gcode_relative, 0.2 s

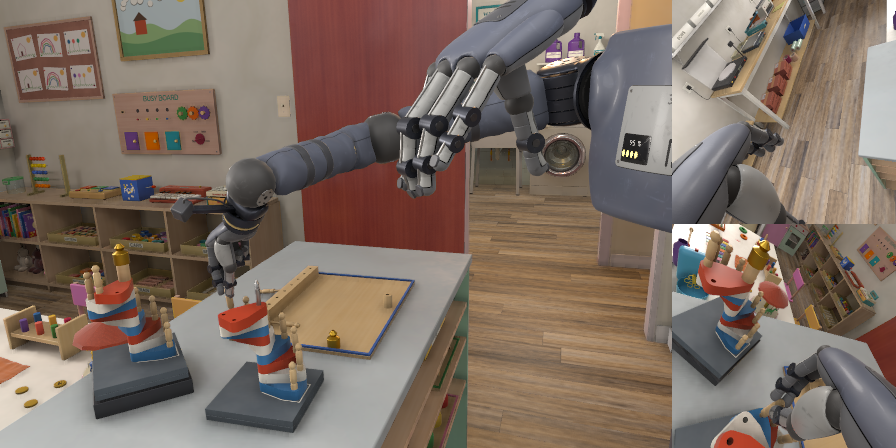R 679 -328 204, 0 0 -100, 26 -97 0, 3, tips 16 38 125, 23 56 125, 6 57 126, -10 40 60, -21 40 54. L 519 178 464, 0 0 -100, -100 0 0, 96, tips 15 12 123, 21 -106 124, 4 -106 125, -13 -107 122, -28 -104 102. Base. Camera 760 546 541, -30 -92 -26, -95 32 -5

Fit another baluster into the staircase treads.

T1 G91 G1 X0.0 Y0.1 Z6.8 A0.0 B0.0 C0.0 S0.0
T1 M100 (ring) 0.1 0.9 -1.4
T1 M100 (little) -0.2 1.2 -1.9
